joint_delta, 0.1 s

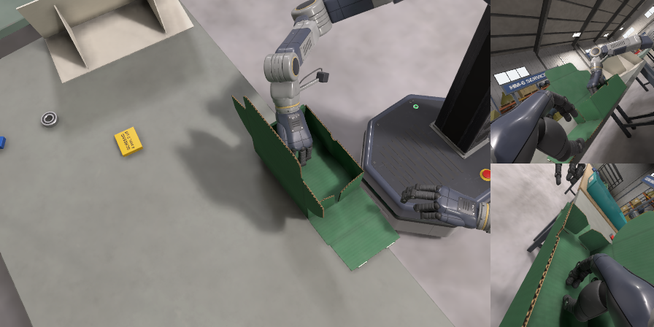R joints 20 73 -54 66 78 -79 -46, 602 -44 817, 18 -1 -98, 20 98 3, 17, tips 15 32 123, 23 63 124, 6 66 125, -10 41 65, -21 40 59. L joints 71 31 -41 102 100 -77 -53, 474 234 861, 47 -59 -65, -41 50 -76, 37, tips 15 -21 125, 24 -73 126, 6 -73 125, -10 -40 66, -21 -39 60. Torso joints 369. Base. Camera 978 465 1989, -20 -42 -88, -83 56 -8

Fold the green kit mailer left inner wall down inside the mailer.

R500494491495493498494506t500496501i501504502m500499500l500500500 L523454506496506492501501t500500500i500500500m500500500r500499500l500500499 B500500500
